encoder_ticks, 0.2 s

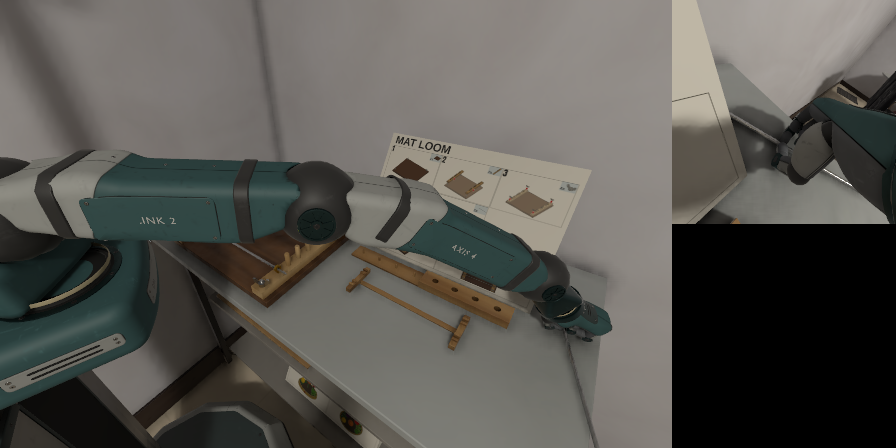R joints 28 87 35 18 28, 781 -343 -3, 23 20 -95, 65 -76 0, 0, tips 18 37 106, 19 52 108, 7 44 65. Torso joints 658. Base. Camera 228 -439 526, 41 71 -57, 85 -52 -4
2361,3035,2441,2255,2371,0,18,37,106,19,52,108,7,44,65,658,0,0,2048

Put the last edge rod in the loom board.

2371,2982,2528,2197,2367,0,20,46,101,21,43,102,7,45,63,658,0,0,2048
